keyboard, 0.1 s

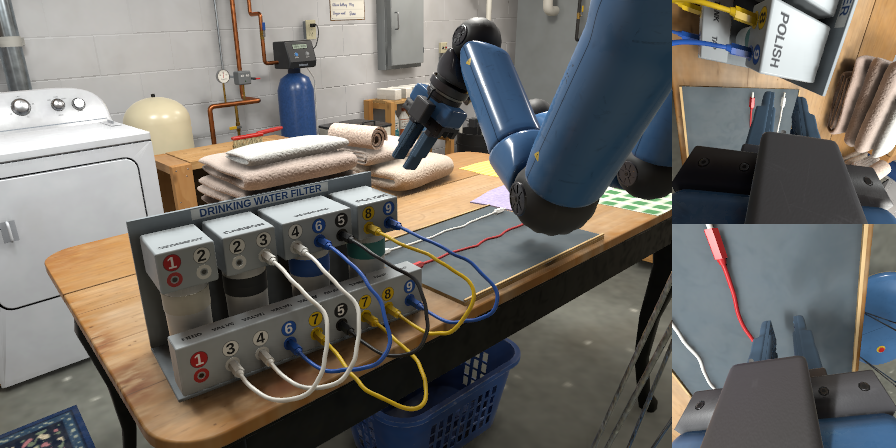R 441 408 1180, 8 99 6, 60 0 -80, 22. L 115 210 935, -48 85 23, -51 -48 72, 22. Base. Camera 485, -2 33 94, 100 5 0

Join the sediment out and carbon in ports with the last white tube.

B 2 -1 0.0
